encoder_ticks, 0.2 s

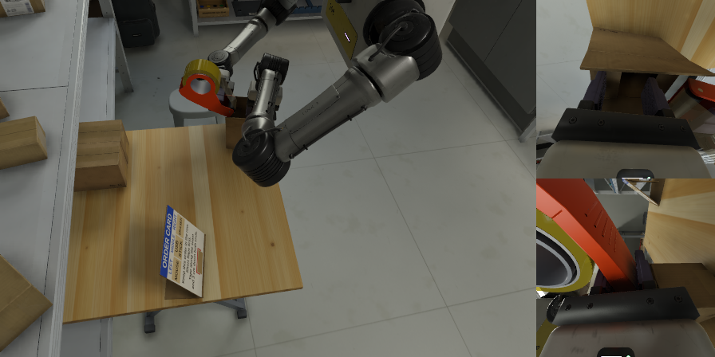R joints 12 38 -48 103 133 -32 157, 398 -61 262, 21 98 -3, 19 -8 -98, 30. L joints 55 13 -102 121 40 -93 7, 272 -27 234, 17 -4 -98, 96 -23 17, 56. Torso joints 233. Base. Camera 485 826 1079, -18 -57 -80, -98 21 7
2188,2480,1499,3214,3559,1678,3836,30,2670,2201,882,3428,2506,990,2127,56,233,0,0,2048

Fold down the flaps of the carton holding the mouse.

2189,2533,1519,3267,3570,1680,3859,0,2687,2200,890,3447,2526,978,2138,94,235,0,0,2048
